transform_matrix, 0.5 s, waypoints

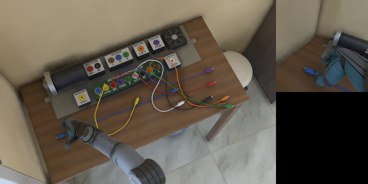R 599 200 40, 2 50 -87, 100 -4 0, 11, tips 15 23 90, 14 56 91, 6 37 63. Base. Camera 153 65 1424, 32 -14 -94, -41 -91 -1
matrix: 0.032 0.999 0.019 0.599 0.865 -0.038 0.500 0.200 0.500 0.001 -0.866 0.040; gripper: 0.011; thumb: 0.015 0.023 0.090; index: 0.014 0.056 0.091; middle: 0.006 0.037 0.063
base: 0.000 0.000 0.000

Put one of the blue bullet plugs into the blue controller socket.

matrix: 0.031 0.999 0.019 0.599 0.866 -0.037 0.499 0.225 0.500 0.001 -0.866 0.000; middle: 0.006 0.037 0.062
